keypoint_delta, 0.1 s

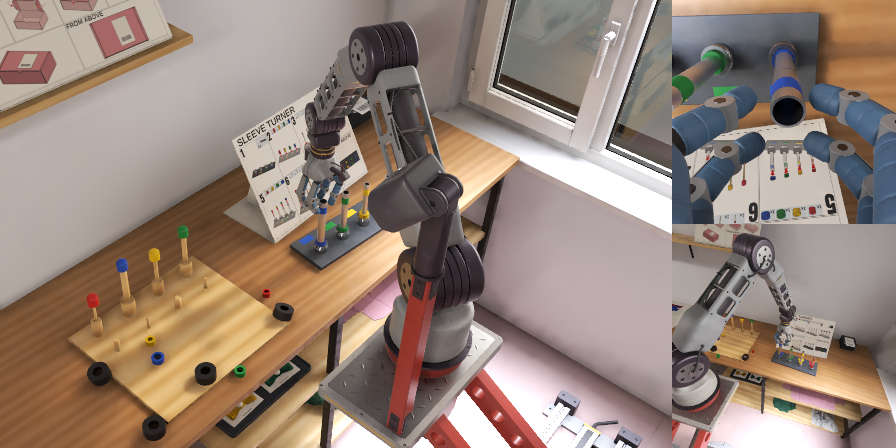R 35 1258 1540, -1 100 -1, -70 -2 -71, 34, tips 18 -25 147, 18 25 146, -18 22 146, -18 -22 146. Base. Camera 1425, 4 65 76, 100 -6 0

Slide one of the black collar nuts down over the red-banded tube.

R500500500503500503497500497t500498500i500502500m500505500r500496500 B500500500
